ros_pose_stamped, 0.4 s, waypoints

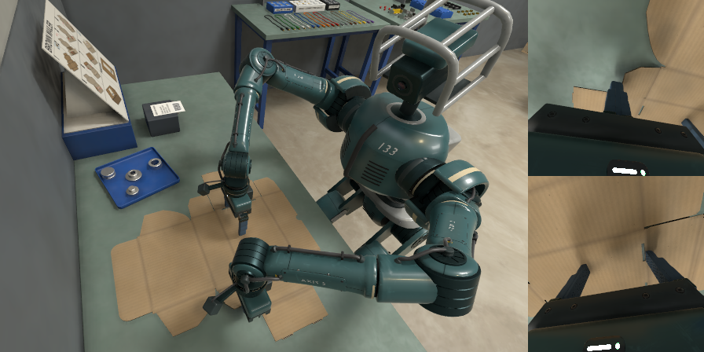R 477 -56 15, 1 0 -100, 1 -100 0, 100. L 548 203 41, 0 1 -100, 1 -100 -1, 0. Base. Camera 673 428 717, -35 -61 -71, -90 42 9
right_pose: {position: {x: 0.4773, y: -0.0563, z: 0.0148}, orientation: {x: 1.000, y: 0.005, z: 0.003, w: 0.000}}
right_gripper: {position: 0.1002}
left_pose: {position: {x: 0.5477, y: 0.2033, z: 0.0409}, orientation: {x: -1.000, y: -0.006, z: 0.001, w: 0.003}}
left_gripper: {position: 0.0000}
base: {forward: 0.0000, left: 0.0000, turn_left: 0.000}

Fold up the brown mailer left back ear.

right_pose: {position: {x: 0.4782, y: -0.0557, z: 0.0009}, orientation: {x: 1.000, y: 0.008, z: 0.005, w: -0.004}}
right_gripper: {position: 0.1000}
left_pose: {position: {x: 0.5491, y: 0.2115, z: 0.0325}, orientation: {x: -1.000, y: -0.001, z: -0.001, w: 0.001}}
left_gripper: {position: 0.0004}
base: {forward: 0.0002, left: 0.0002, turn_left: 0.000}
